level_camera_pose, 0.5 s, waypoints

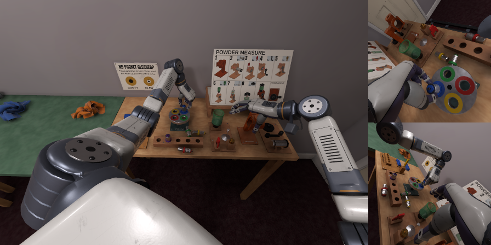R 242 429 412, -26 94 22, -71 -34 62, 96, tips 15 -12 123, 21 106 124, 4 106 125, -13 107 122, -28 104 102. L 1 541 632, -18 98 9, -88 -20 42, 11, tips 15 -28 124, 15 -64 125, 7 -44 63, -10 -43 56, -22 -42 51. Base. Head 42 47. Camera 1484, 0 73 68, 100 0 0
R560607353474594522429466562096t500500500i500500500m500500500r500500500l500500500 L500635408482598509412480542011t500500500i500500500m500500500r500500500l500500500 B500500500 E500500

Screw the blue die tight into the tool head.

L500635408498598520491480597000t502482495i503517495m500499500 E499500
